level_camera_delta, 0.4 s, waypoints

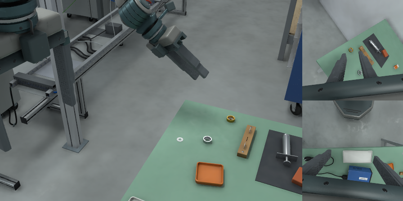R -189 358 455, 0 100 0, 56 0 83, 128. L 136 538 892, 71 70 -10, 44 -55 -70, 37. Camera 691, -1 58 82, 100 1 0

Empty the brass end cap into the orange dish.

R500500500500500500500 L556563488548555463497
